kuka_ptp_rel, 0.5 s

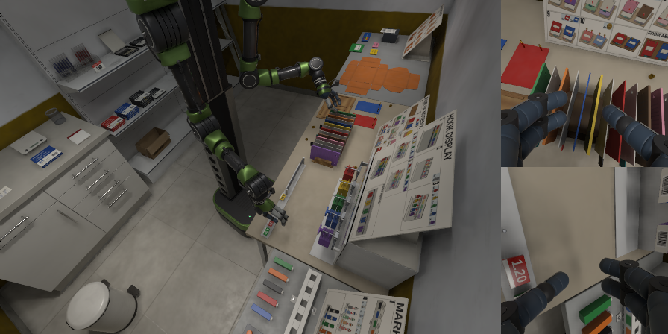R joints 10 3 80 0 -85 -22, 549 -269 89, 60 13 -79, 77 16 62, 32, tips 0 -25 145, 12 24 147, -12 24 147. L joints 46 -17 112 53 -84 48, 430 399 215, 61 22 -77, 34 -94 0, 36, tips 0 27 145, 12 -26 147, -12 -26 147. Torso joints 839. Base. Camera 825 -608 996, -49 41 -77, 74 66 -12

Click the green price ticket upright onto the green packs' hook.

R: PTP_REL {A1 1.61, A2 7.73, A3 -11.25, A4 -6.53, A5 -11.63, A6 -1.44}
R: GRIP(32.2)
L: PTP_REL {A1 0.05, A2 -0.03, A3 0.04, A4 0.02, A5 -0.03, A6 -0.03}
L: GRIP(36.1)
